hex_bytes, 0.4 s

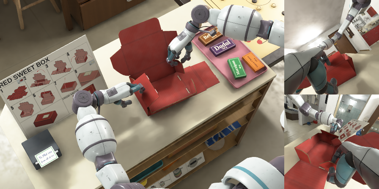R 182 1564 1090, 2 97 -26, -90 -10 -43, 7, tips 25 38 133, 26 76 135, 9 54 93. L -13 1553 906, 59 76 30, -68 66 -34, 34, tips 24 -20 139, 23 -95 140, 8 -54 93. Base. Camera 1627, 1 86 51, 100 -1 0

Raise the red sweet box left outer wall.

7FF80287C800800800F4C8008008008047E77FA800800800800800800800800800B6E800800800800800800800800800800800800
